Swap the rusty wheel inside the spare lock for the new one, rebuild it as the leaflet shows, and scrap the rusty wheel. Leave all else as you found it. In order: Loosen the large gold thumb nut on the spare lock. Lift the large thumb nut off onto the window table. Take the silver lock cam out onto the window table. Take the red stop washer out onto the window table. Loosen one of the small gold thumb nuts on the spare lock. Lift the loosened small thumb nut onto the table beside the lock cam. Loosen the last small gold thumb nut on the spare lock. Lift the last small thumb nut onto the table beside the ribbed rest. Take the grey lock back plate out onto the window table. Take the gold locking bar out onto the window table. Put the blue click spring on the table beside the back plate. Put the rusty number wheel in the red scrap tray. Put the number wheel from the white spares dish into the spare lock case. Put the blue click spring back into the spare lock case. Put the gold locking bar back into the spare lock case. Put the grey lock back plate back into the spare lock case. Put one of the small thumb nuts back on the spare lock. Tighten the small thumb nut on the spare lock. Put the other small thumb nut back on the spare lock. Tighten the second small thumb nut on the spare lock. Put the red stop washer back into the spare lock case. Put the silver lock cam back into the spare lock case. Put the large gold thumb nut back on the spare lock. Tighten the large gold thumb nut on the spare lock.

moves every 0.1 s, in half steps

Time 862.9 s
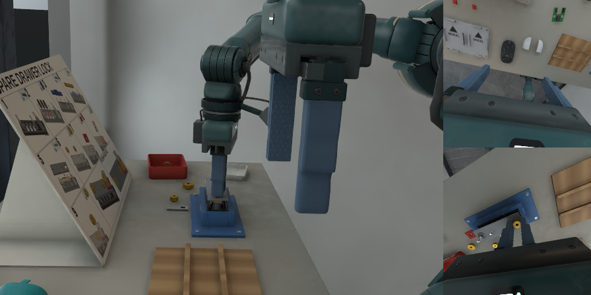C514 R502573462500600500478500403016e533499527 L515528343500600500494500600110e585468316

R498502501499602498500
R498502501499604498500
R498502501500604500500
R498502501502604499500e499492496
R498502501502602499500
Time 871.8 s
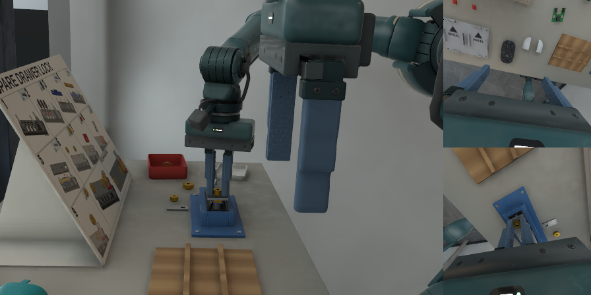C514 R502574462500600500402500519015e533498527 L515528343500600500494500600110e585468316

R500500500500500500507
hold
hold
R500500500500492500500
R500500500500454500500e501496502
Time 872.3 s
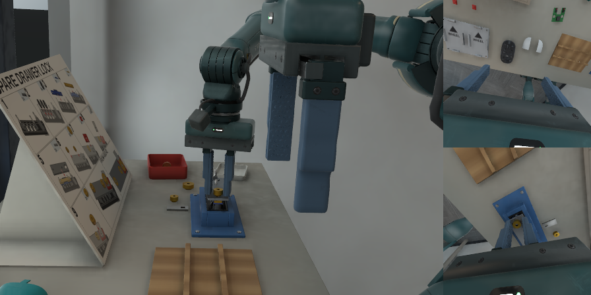C514 R502574462500600500401500517022e533498527 L515528343500600500494500600110e585468316

R500500500500414500500
R500500500498396501500
R501500502498392501500
R500500500500392500500
R500500500500392500500e500500500
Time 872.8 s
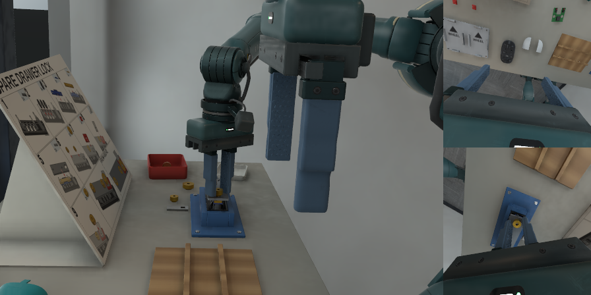C514 R502574462500600500428500431022e533500527 L515528343500600500494500600110e585468316

R500500500498392501500
R500500500498390501500
R500500500500390500500
R500500500500392500500
R500500500498392501500e500500500
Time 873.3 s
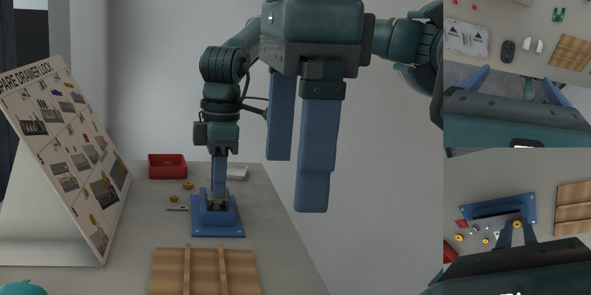C514 R502574462500600500522500402022e533501527 L515528343500600500494500600110e585468316

R500500500498392501500
R500500500498392501500
R500500500500390500500
R498500501500390500500
R500500500498392501500e500500500
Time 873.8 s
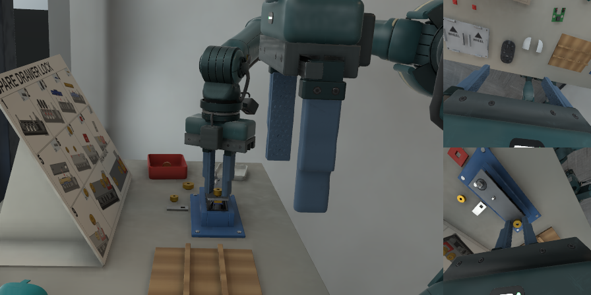C514 R502574462500600500595500469022e533502528 L515528343500600500494500600110e585468316

R500500500498392501500
R500500500498390501500
R500502500500392500500
R500500500500392500500
R500500500498392501500e501496502
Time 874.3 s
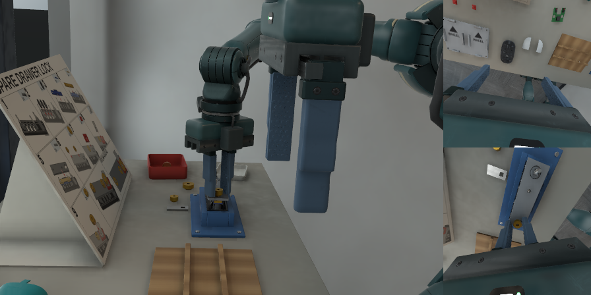C514 R502574462500600500576500565022e533503528 L515528343500600500494500600110e585468316

R500500500498390501500
R500500500500390500500
R500500500500392500500
R500500500498392501500
R500500500498392501500
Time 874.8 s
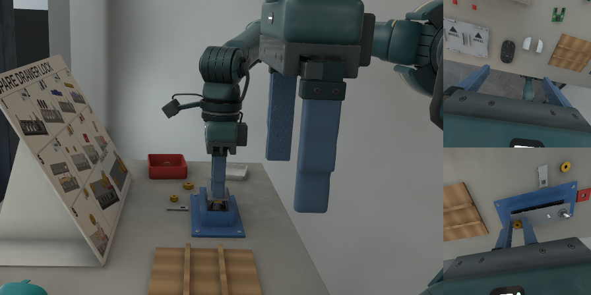C514 R502574462500600499483501599022e534504528 L515528343500600500494500600110e585468316

R500500500500392500500e500498500
R500500500501398502500
R500500500500436500500
R500500500500478500500
hold
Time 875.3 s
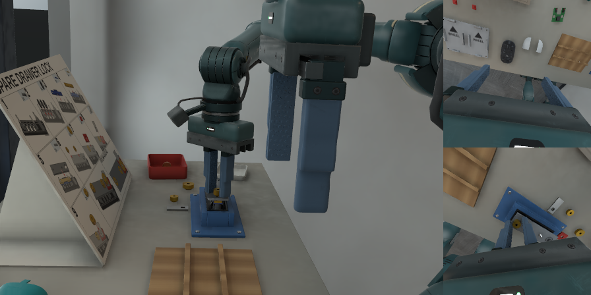C514 R502574462500600500424500565022e534504528 L515528343500600500494500600110e585468316

hold
R500500500500500500478
hold
hold
hold
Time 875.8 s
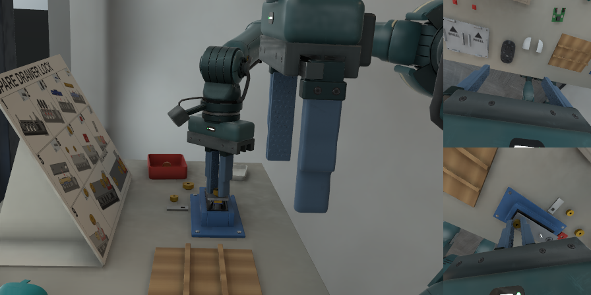C514 R502574462500600500424500565015e534504528 L515528343500600500494500600110e585468316

hold
hold
R500500500500524500500
R500500500500568500500
R500500500500598500500e501494502
R500500500500608500500
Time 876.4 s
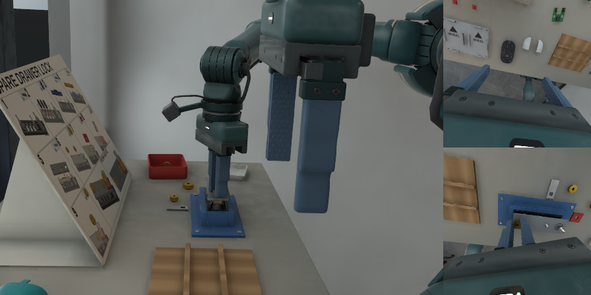C514 R502574462500600500468500595015e534504528 L515528343500600500494500600110e585468316

R500500500502610499500
R500500500500608497500
R500500500500608500500e501492502
R500500500500610500500
R500500500500610500500
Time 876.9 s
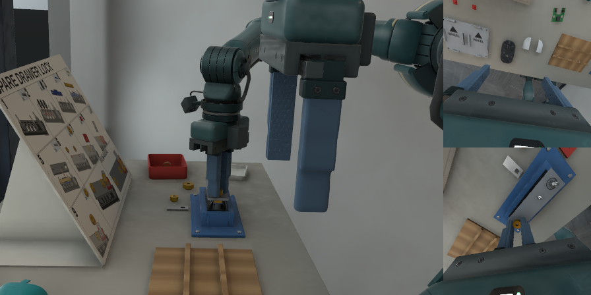C514 R502574462500600500557500582015e534503528 L515528343500600500494500600110e585468316

R500500500502608499500
R500500500500608500500
R500500500500610500500e499494496
R500500500500610500500
R500500500500608497500
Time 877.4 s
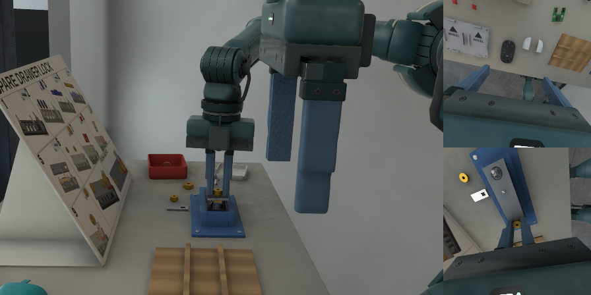C514 R502574462500600500599500483015e534502528 L515528343500600500494500600110e585469316

R500500500499608498500
R500500500500608500500
R500502500502610499500e498490494
R500502500502608499500
R500502500502608499500
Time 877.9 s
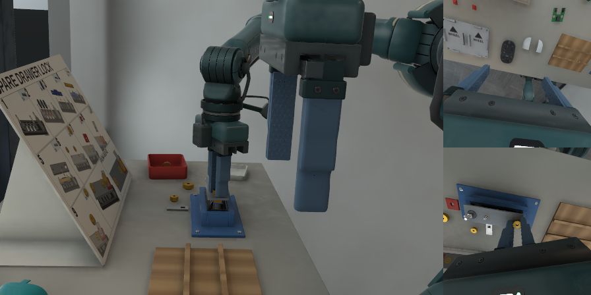C514 R502574462500600500537500407015e534501527 L515528343500600500494500600110e585468316

R500502500500610500500
R500502500500610500500
R498502501499608498500
R498500501500608497500e499490496
R498500501502610499500
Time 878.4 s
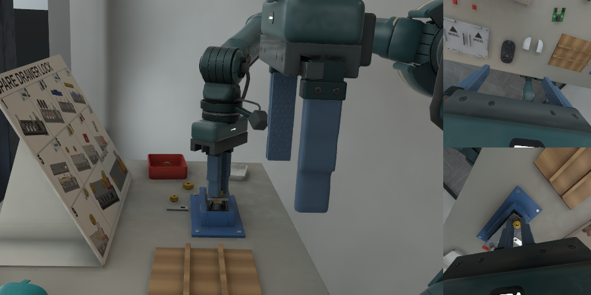C514 R502574462501600500439500420015e533500527 L515528343500600500494500600110e585468316

R498500501500610500500
R498500501500608500500
R500500500502608499500
R500500500502608499500
R499500498502586499500
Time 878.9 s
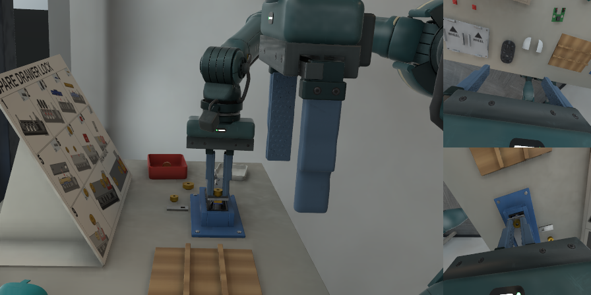C514 R502574462500600500400500509015e534499527 L515528343500600500494500600110e585468316

R499500498500542500500
R499500498500510500500
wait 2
R500500500500500500510
R500500500500500500507
hold
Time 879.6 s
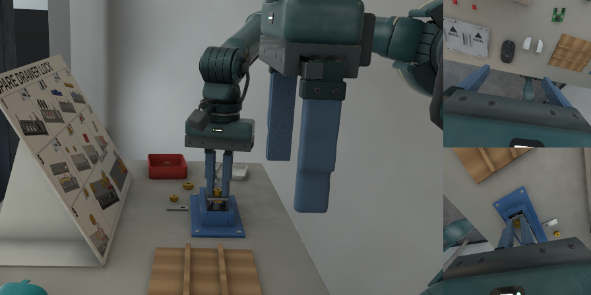C514 R502574462500600500402500519016e533499527 L515528343500600500494500600110e585468316

hold
hold
hold
R500500500500474500500e499492496
R500500500498432501500
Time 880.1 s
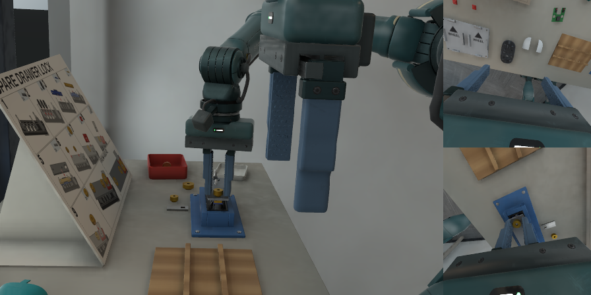C514 R502574462500600500401500511022e533498527 L515528343500600500494500600110e585468316

R500500500498402501500
R500502500500392500500
R500502500500392500500
R500500500498390501500
R500500500498390501500e500500500
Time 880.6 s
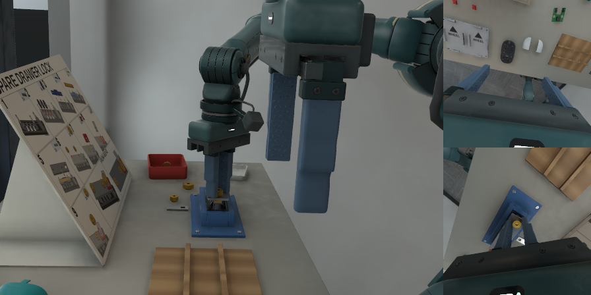C514 R502574462500600500444500417022e533500527 L515528343500600500494500600110e585468316

R500500500498392501500
R500500500498392501500
R500500500500392500500
R500500500500390500500
R500500500498392501500
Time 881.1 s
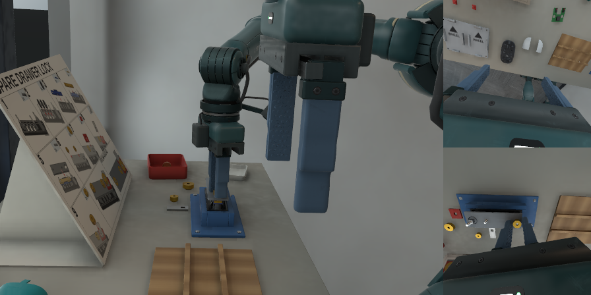C514 R502574462501600500542500409022e533501527 L515528343500600500494500600110e585468316

R500500500498392501500e501498502
R500500500498390501500
R500500500498390501500
R500500500498392501500
R500500500500392500500
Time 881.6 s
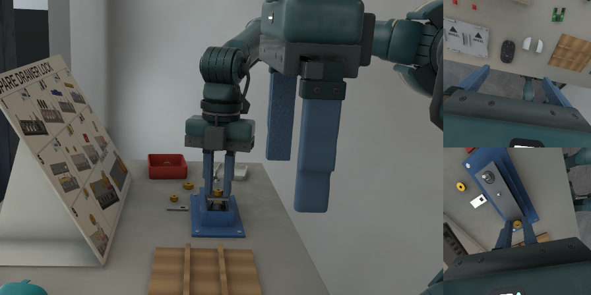C514 R502574462500600500599500488022e534502528 L515528343500600500494500600110e585468316

R500500500500390500500e500498500
R500500500498390501500
R500500500498392501500
R500500500500392500500
R500500500500392500500
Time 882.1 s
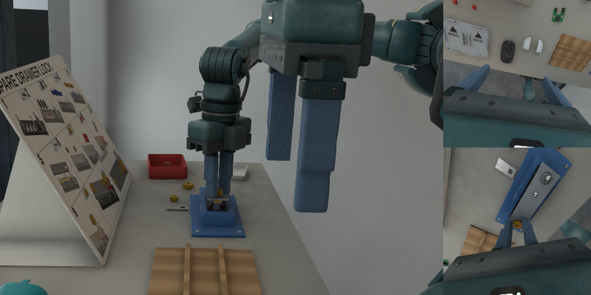C514 R502574462500600500561500579022e534503528 L515528343500600500494500600110e585468316

R500500500498392501500e500498500
R500500500498390501500
R500500500500392500500
R500500500500392500500
R500500500498392501500
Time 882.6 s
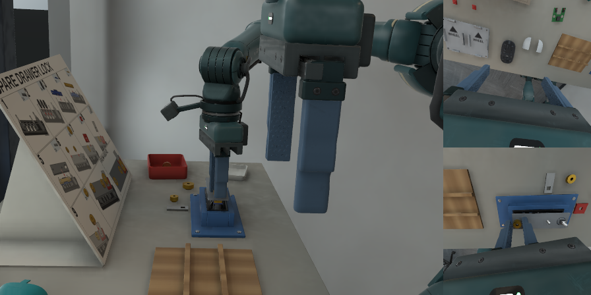C514 R502574462500600500474500596022e533504528 L515528343500600500494500600110e585468316

R500500500498392501500e501496502
R500500500500416500500
R500500500500458500500
R500500500
hold
hold
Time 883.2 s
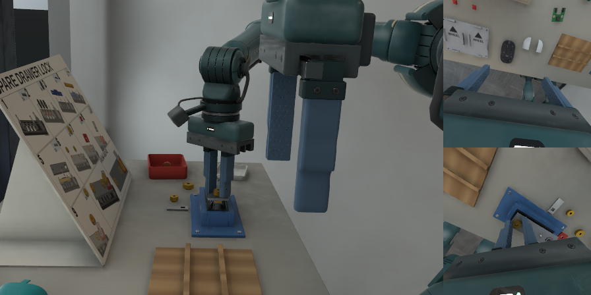C514 R502574462500600500424500565022e534504528 L515528343500600500494500600110e585468316

R500500500500500500478
hold
hold
hold
R498500501500526500500
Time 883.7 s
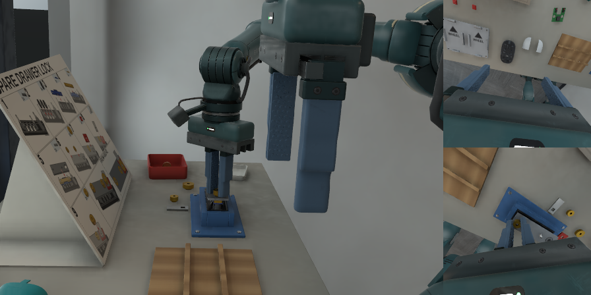C514 R502574462500600500424501565016e534504528 L515528343500600500494500600110e585468316

R498500501500568500500
R500502500502598499500
R500502500502608499500
R500500500502610499500
R500502500502610499500e500494500
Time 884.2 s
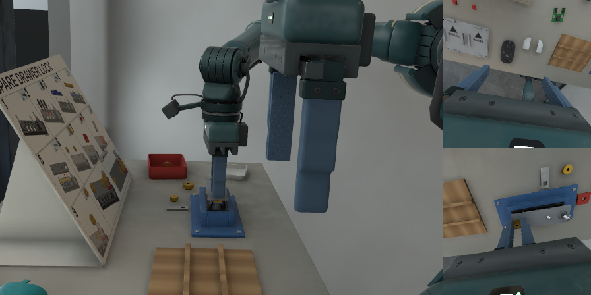C514 R502574462500600500499500600016e534504528 L515528343500600500494500600110e585468316

R500502500502608499500
R500502500502608499500
R500502500502608499500
R500502500502608499500e499490496
R500502500500608500500
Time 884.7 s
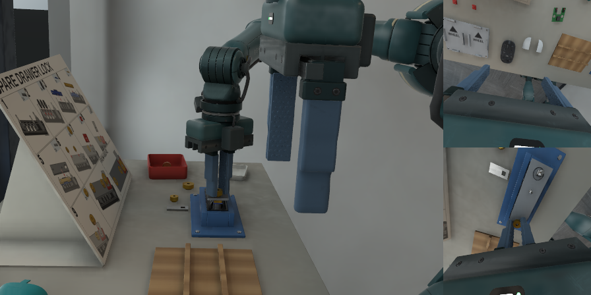C514 R502574462500600500585500553016e533503528 L515528343500600500494500600110e585468316

R500502500500610500500
R500502500502610499500
R500502500502610499500
R500502500500608500500
R500502500500608500500
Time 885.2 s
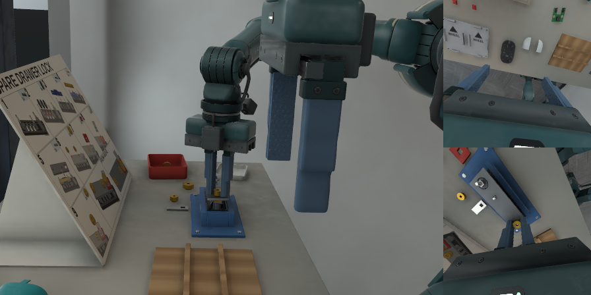C514 R502574462500600500589500454016e534502528 L515528343500600500494500600110e585468316

R500502500499608498500e499490496
R500502500499608498500
R500502500502610499500
R500502500502610499500
R498502501500608500500
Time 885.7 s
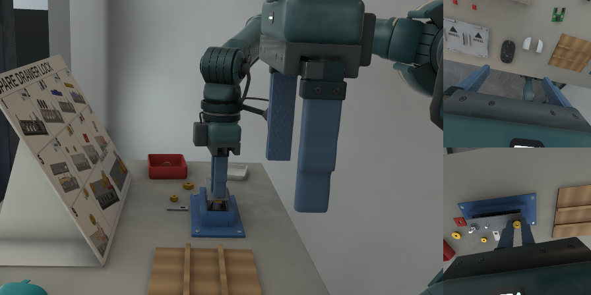C514 R502574462500600500507500400016e533500527 L515528343500600500494500600110e585468316

R498502501500608500500
R498502501499610498500
R498500501499610498500e499492496
R498500501500610500500
R498500501502608499500
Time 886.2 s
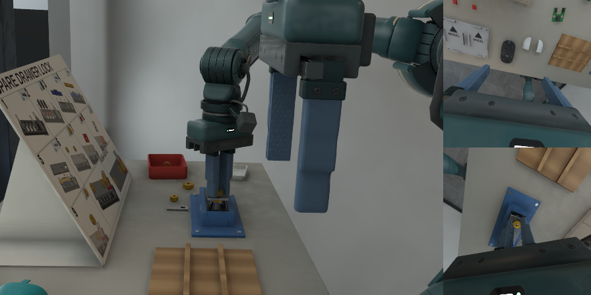C514 R502574462500600500424500435016e533499527 L515528343500600500494500600110e585468316

R498500501502608499500
R498502501502608499500
R498502501500584500500
R498500501500542500500
hold
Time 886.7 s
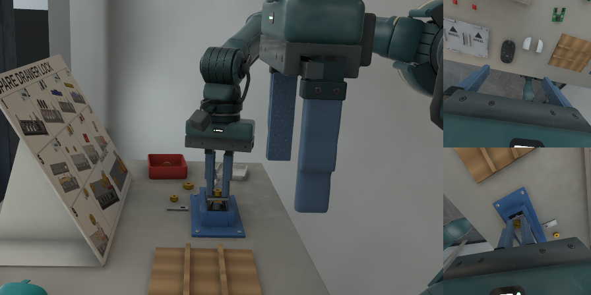C514 R502574462500600500402500519016e533499527 L515528343500600500494500600110e585468316

hold
R500502500500498500510
R500502500500498500506
hold
R500498500500500500500
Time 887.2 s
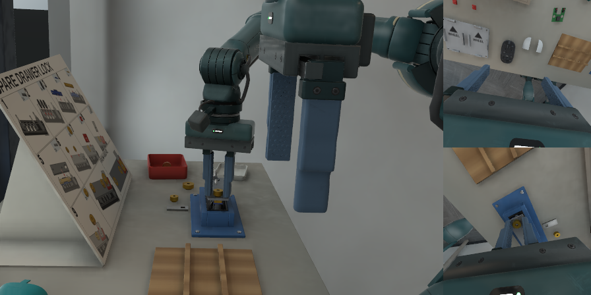C514 R502574462500600500402500519022e533499527 L515528343500600500494500600110e585468316

R500498500500492500500
R500500500500454500500e500498500
R500500500500414500500
R500500500498396501500
R500500500498392501500
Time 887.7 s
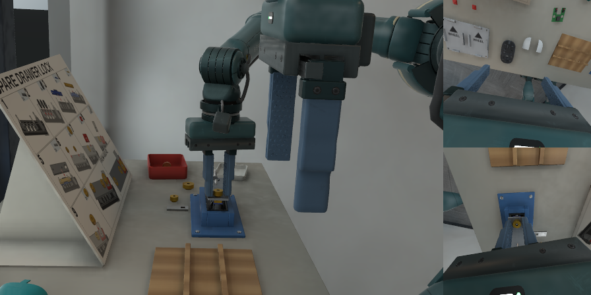C514 R502574462500600500406500466022e533500527 L515528343500600500494500600110e585468316

R500500500498390501500e500500500
R500500500500392500500
R500500500500392500500
R500502500498390501500
R500500500498392501500
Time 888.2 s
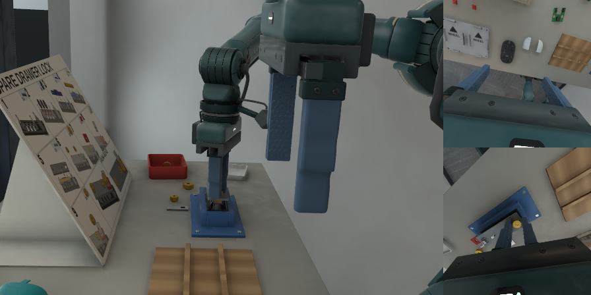C514 R502574462500600500471500404022e533501527 L515528343500600500494500600110e585468316

R500500500498392501500e500502500
R500500500498392501500
R500500500498392501500
R500500500500390500500
R500500500500392500500e500500500
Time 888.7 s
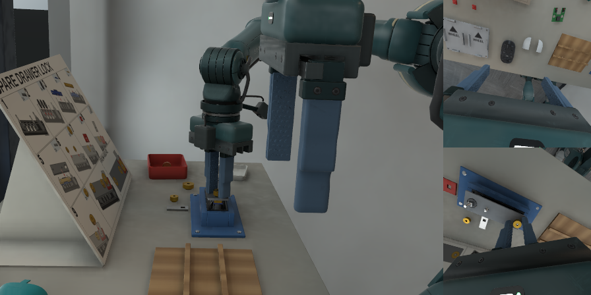C514 R502574462500600500574500433022e533502528 L515528343500600500494500600110e585468316

R500500500498392501500
R500500500498390501500
R500500500498392501500
R500500500498392501500e500498500
R500500500500390500500
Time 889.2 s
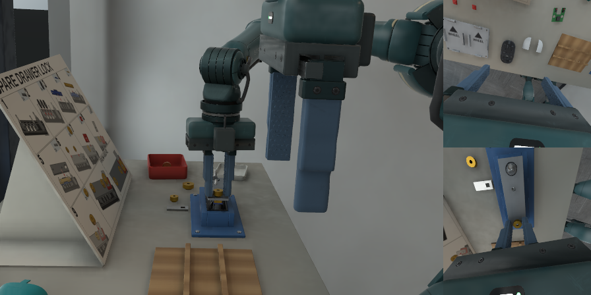C514 R502574462500600499596500529022e534503528 L515528343500600500494500600110e585468316

R500500500500390500500
R500500500498390501500
R500500500498392501500
R500500500500392500500e500500500
R500500500500390500500
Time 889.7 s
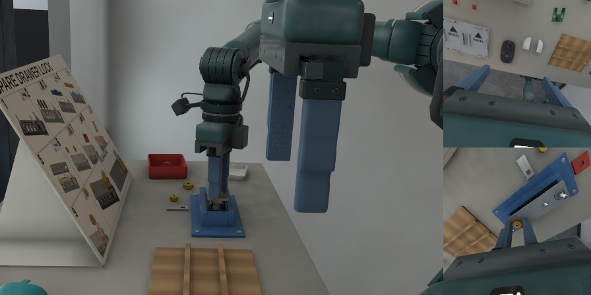C514 R502574462500600500525500597022e534504528 L515528343500600500494500600110e585468316

R500500500498390501500
R500500500498392501500
R500500500498392501500e500500500
R500500500500400500500
R500500500501438502500
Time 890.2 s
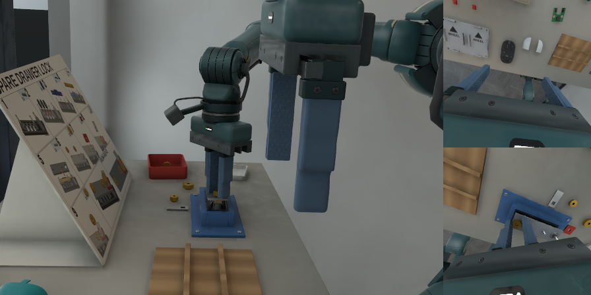C514 R502574462500600500431501572022e534504528 L515528343500600500494500600110e585468316

R500500500500478500500
hold
hold
R500500500500500500478
hold
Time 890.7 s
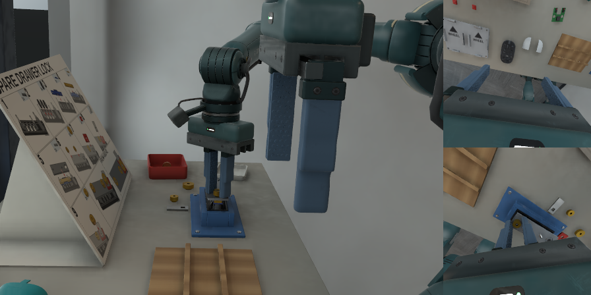C514 R502574462501600500424501565021e534504528 L515528343500600500494500600110e585468316

hold
hold
R498500501501508502500
R498500501501544502500
R498500501500582500500e500496500
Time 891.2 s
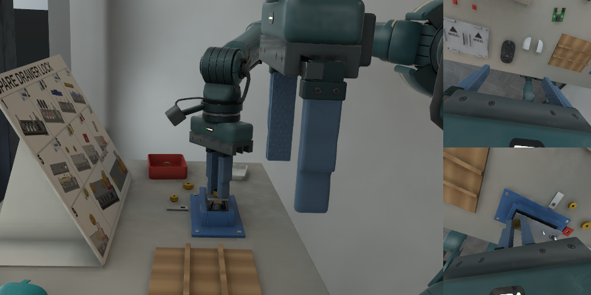C514 R502574462500600500441500581015e534505528 L515528343500600500494500600110e585468316

R498500501500598500500
R498500501502602499500
R498500501502604499500
R500500500500604500500e499492496
R500500500501602502500
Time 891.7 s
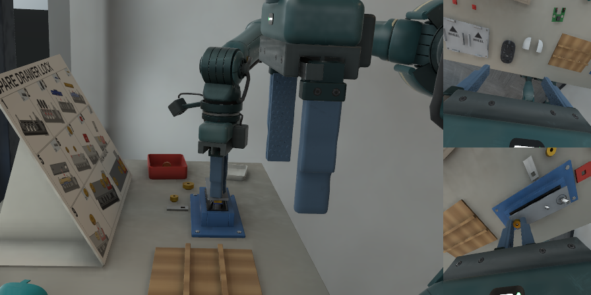C514 R502574462500600500523500597015e534503528 L515528343500600500494500600110e585468316

R498500501502602499500
R498500501502602499500
R500500500500602500500
R500500500500604500500
R500500500502604499500e499490496
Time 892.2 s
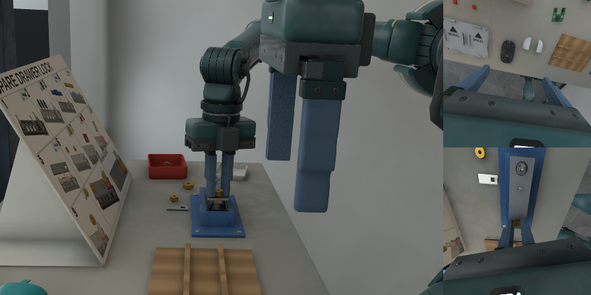C514 R502574462500600500596500526015e534503528 L515528343500600500494500600110e585468316

R500500500502602499500
R500502500500602500500
R500502500500602500500
R500500500500604500500
R500500500502604499500
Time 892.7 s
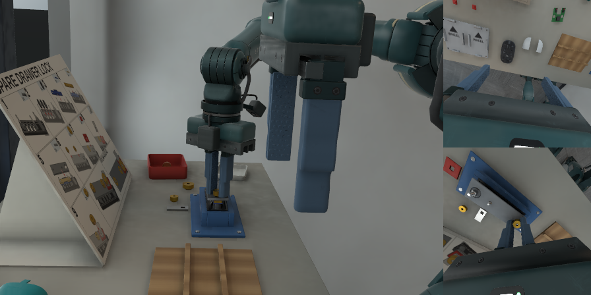C514 R502574462499600500577501436015e534502528 L515528343500600500494500600110e585469316

R500502500499596498500e500496500
R500502500499560498500
R500500500500522500500
R500500500500506500500
hold
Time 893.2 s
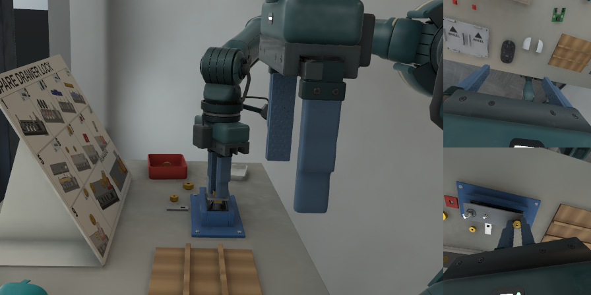C514 R502574462500600500549500413015e533501528 L515528343500600500494500600110e585468316

R500500500500502500512
hold
hold
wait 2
R500498500
R500496500
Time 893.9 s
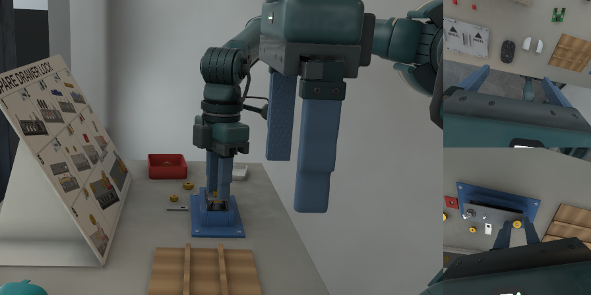C514 R502574462500600500549500413027e533501528 L515528343500600500494500600110e585468316

R498490501
R498484501500498500500
R497478505500484500500
R492474512500470500500
R485478520500466500500
